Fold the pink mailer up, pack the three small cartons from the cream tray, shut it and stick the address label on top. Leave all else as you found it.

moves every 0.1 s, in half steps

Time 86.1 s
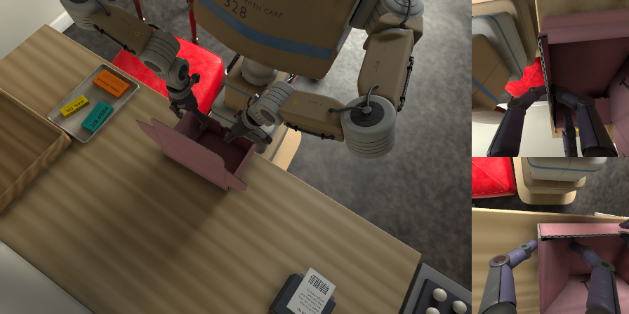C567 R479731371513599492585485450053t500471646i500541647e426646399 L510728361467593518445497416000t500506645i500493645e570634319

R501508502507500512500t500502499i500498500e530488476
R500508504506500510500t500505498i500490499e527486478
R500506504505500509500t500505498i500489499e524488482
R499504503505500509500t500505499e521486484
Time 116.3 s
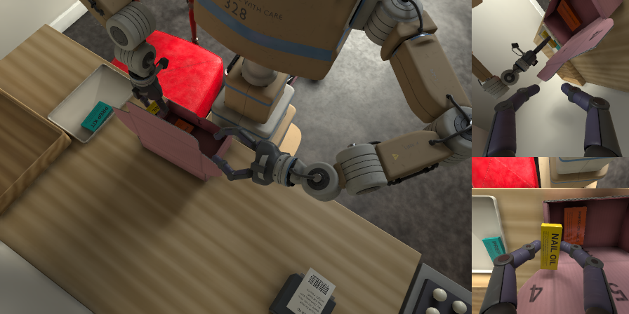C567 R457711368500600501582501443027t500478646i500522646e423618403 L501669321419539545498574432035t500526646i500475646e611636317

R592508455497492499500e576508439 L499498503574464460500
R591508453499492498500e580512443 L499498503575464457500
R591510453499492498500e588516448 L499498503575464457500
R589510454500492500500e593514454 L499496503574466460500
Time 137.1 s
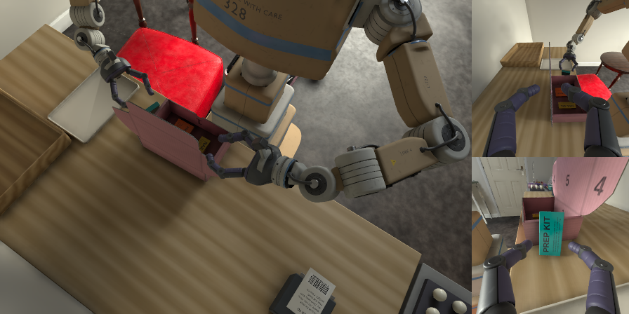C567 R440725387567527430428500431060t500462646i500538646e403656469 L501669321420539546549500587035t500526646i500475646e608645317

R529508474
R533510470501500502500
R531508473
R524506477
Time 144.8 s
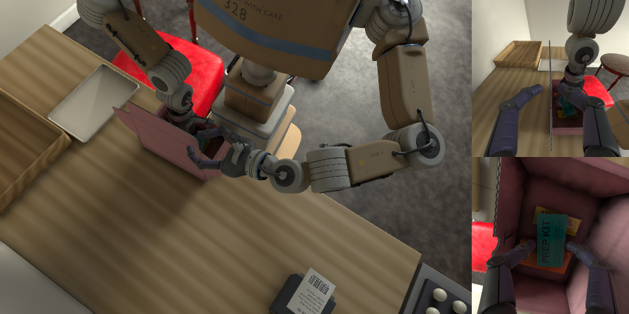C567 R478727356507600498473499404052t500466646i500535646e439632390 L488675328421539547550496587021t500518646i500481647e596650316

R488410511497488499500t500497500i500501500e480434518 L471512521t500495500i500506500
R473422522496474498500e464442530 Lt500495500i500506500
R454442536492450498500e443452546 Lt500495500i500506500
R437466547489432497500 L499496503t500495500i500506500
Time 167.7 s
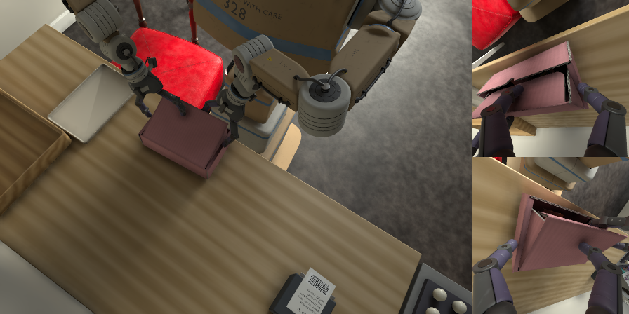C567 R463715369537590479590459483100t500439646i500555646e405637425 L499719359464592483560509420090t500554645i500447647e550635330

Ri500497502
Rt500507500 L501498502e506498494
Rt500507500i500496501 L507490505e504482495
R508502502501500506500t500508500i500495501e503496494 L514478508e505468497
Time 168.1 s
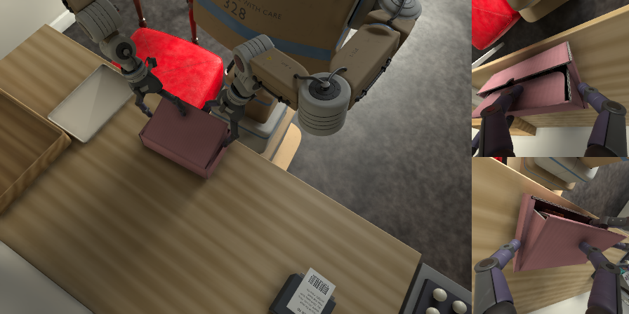C567 R462715369537590479590459483098t500443646i500557647e405636425 L499719359464592483560509420091t500554645i500446646e550633330

R511504503503498517500e516486468 L518468511e504460500
R512506505502494529500t500506500i500493501 L512462505502498503500t500501500i500500501e510462497
R515508505504492539500 L478458478505488509500i500500501e521474488
R512506505504494535500i500493501 L460468465506484510500e520490486
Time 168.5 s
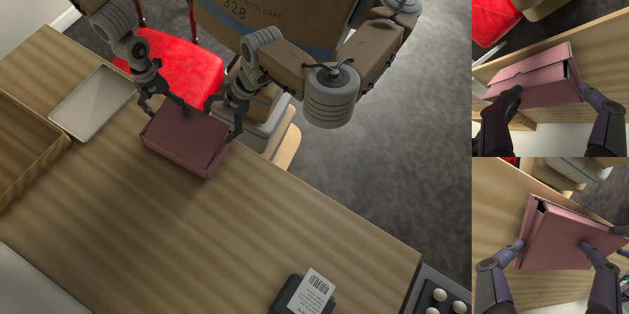C567 R464716369523596481596474485090t500448646i500555647e410632416 L499712359461591484562513422093t500554646i500445647e552626330

R505504501500498521500t500502501 L473486476504490507500i500501500e514496492
R503500501499500507500t500501501i500495500 Le505498497
Rt500498501
Rt500497500i500497500 L501494502
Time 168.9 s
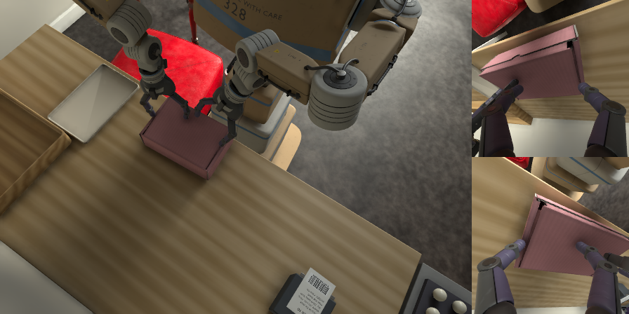C567 R464717370514597482598483486084t500449646i500550647e413631411 L495710356459590484565516425092t500555646i500446647e553625329

Rt500496500i500503500
R503498501 L503498501
Rt500497500i500505500
Rt500499499i500504499
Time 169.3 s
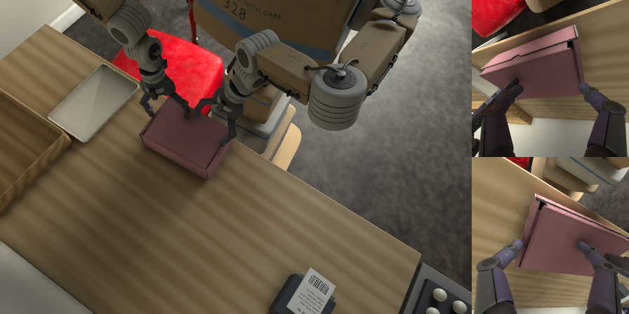C567 R464717370514597482598483486092t500445646i500553647e413631411 L495710356459590484565516425092t500555646i500446647e553625329

Ri500503499
Rt500501500i500501500
hold
R501496502499500503500i500499500 L496494498501498502500
R501496502499498507500 L490490490499496503500
R504498502499498519500 L472484463502488508500
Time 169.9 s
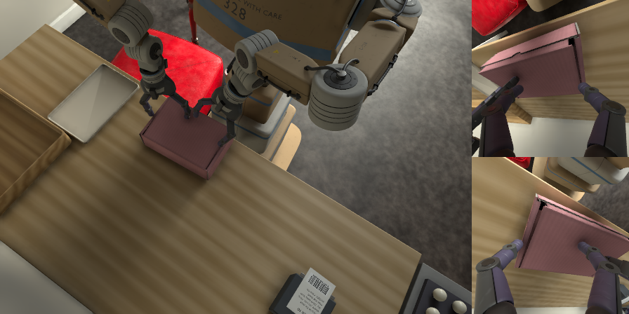C567 R464717370513598482598485486092t500446646i500554647e414631410 L494710355459590483565516426092t500555646i500446647e553625329

R506502503501498530500e555476443 L456478435503480514500
R508506502501498530500 L462480409506474519500
R505504501500498525500e552476454 L483486397506474519500e560516464
L510492393506474519500e580516459
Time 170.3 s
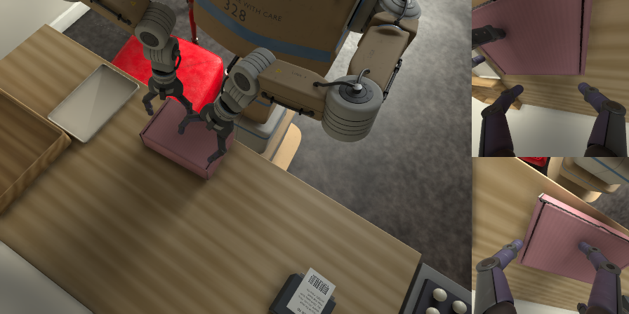C567 R464718370495598482599503488093t500446646i500555646e424626400 L487706338452586480574527438092t500555646i500446647e561627324

R502500503499498507500 L532500394505476518500
R499494505i500498501e508490498 L548504399505476518500
R495482507501500502500e502476503 L557504403505478518500
R492470507e499464510 L566502410505478518500
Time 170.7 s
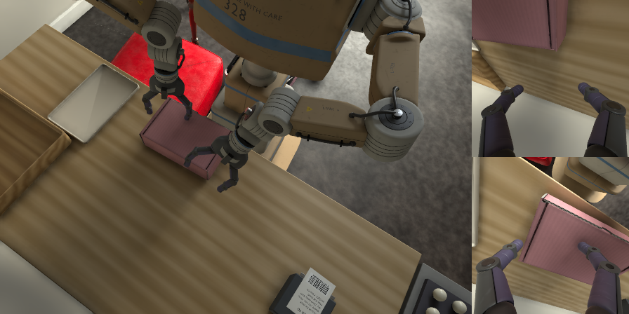C567 R464718370492598482599506489092t500446646i500554647e426623399 L493707319447581475579537451092t500555646i500446647e581632316

R491462508e493460516 L571502411504476516500
R478462515e481466527 L578504419504476516500
R464460523i500501500e468468541 L581504424504478516500
R454462528e460474551 L586504428505478518500
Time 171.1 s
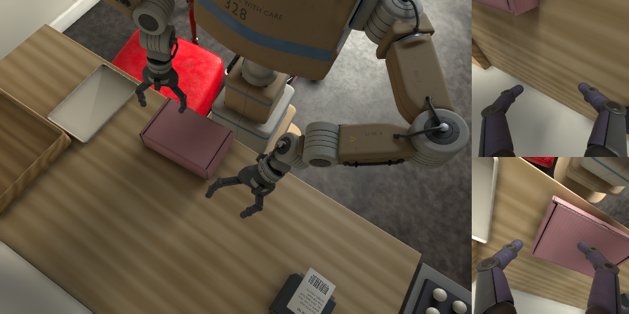C567 R461711372492598482599506488091t500446646i500553647e423615404 L508708300443576469581548466092t500555646i500446647e603636315

R451462528 L587504434505476518500
R467474519 L561500458504482511500
hold
R498498504
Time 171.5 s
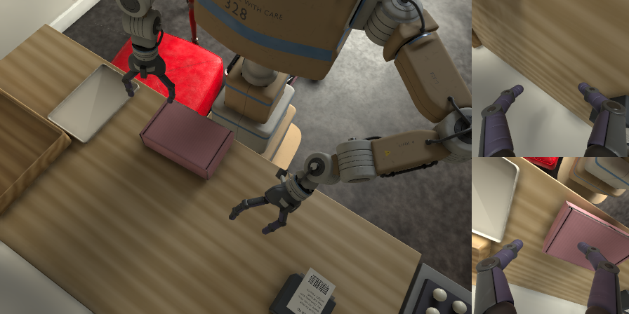C567 R453704376492598482599505488092t500446646i500554647e417612412 L523709289440571464580557479092t500555646i500446647e617639319

hold
hold
hold
hold
R500498504 L498496504
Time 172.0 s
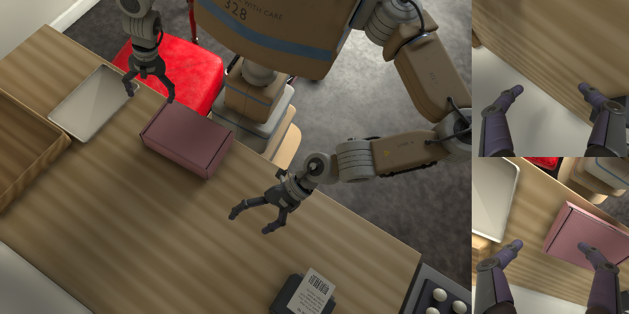C567 R453705376492598482599506488092t500446646i500554647e417612412 L522709289440571464580556479092t500555646i500446647e617639319

hold
hold
R499498503
hold
R491496492497492499500t500509500i500492500 L513498495500494504500t500490501i500508500
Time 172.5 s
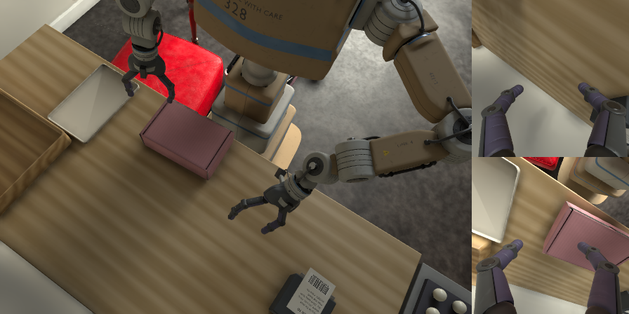C567 R453705377492598482599506488092t500446646i500554647e417612412 L522709289440571464580556479092t500555646i500446647e617639319

R471494461493476495500t500512500i500489500 L546502472504480516500t500488501i500511500
R453490451486460492500i500489500 L575506455508468523500t500489500i500511499
R448488470482448489500t500506500i500489500 L591506450510462526500t500494500i500511500
R453486499481444490500t500503500i500489500 L595506457509462527500t500497500i500512500e572512542
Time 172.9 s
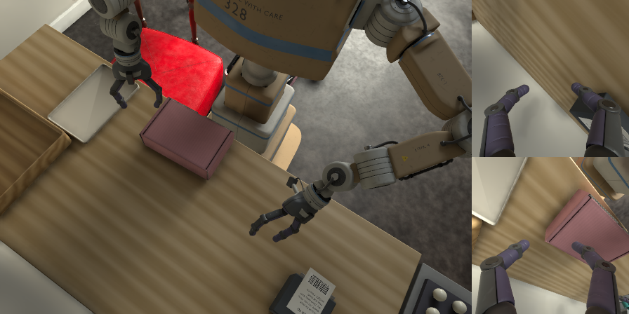C567 R445703369503597474599501512069t500457646i500543647e409616423 L535710281439566456574567497068t500543646i500458646e629643324

R463488519478442490500t500503500i500488500 L599508464510460529500t500497500i500512500
R471488526480442489500t500506500i500488500 L600508469510460529500t500494500i500512500
R474488524480442489500t500511500i500487500 L602508474510458529500t500489500i500512500
R472488516481444490500t500512500i500494500 L602508477510458529500t500488500i500505500
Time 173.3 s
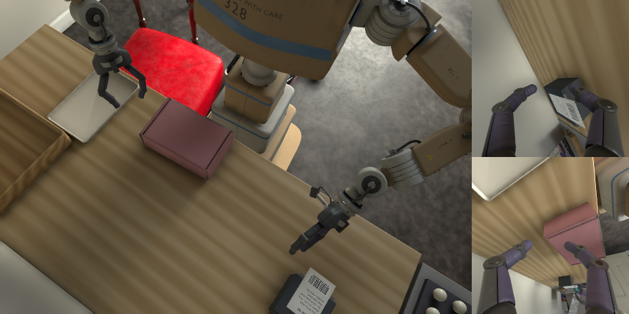C567 R439701372523591466586498551049t500464646i500529647e400623444 L556712273441557443556580522049t500537646i500471647e643645334

R468488504481444490500t500512500i500494500e493512541 L602508481510458529500t500488500i500505500
R461488497481442490500t500505499i500491498 L591518478509462527500t500495499i500509498
R459488493480442489500t500503500i500497500 L559542471506472519500t500497500i500503500
R465490495483450491500t500507498i500490497 L526554469502482512500t500493498i500510497
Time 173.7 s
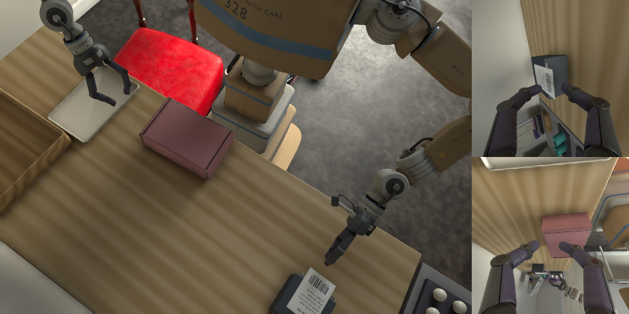C567 R432699372543584467559501580031t500474646i500521646e399625450 L573716268447551432533586539031t500526646i500479646e648646339

R481494495490472494500t500502500i500502500 L505534481t500498500i500498501
R496496500t500501500 Lt500498500
Rt500499501 L500496504t500501501
Ri500503501
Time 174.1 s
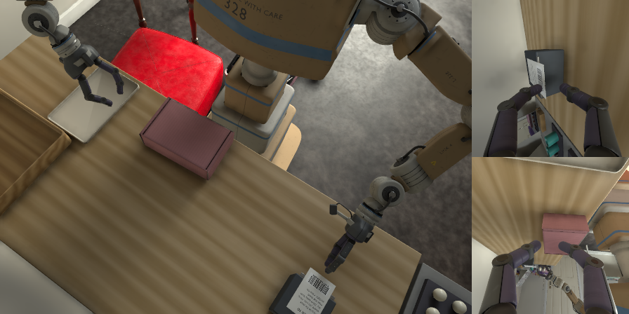C567 R430698372549582469549503587029t500476646i500522646e399625448 L574721265448550430530587540029t500523646i500478647e646649338

L496498498t500496500i500505500
L487498485t500495500
L479498475t500495500
L478496473t500495500i500505500
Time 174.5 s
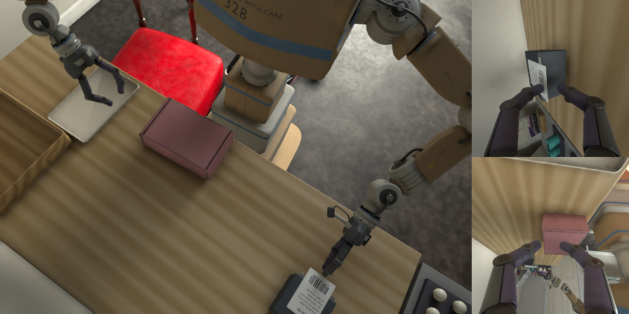C567 R430698372549582469549503587030t500477646i500523647e399625448 L572721262448550430530587540020t500519646i500482647e644650336

L482496476t500495500i500505500e476502479
L487494482t500495500i500505500
L492496491t500495500i500505500
Lt500495500i500505500
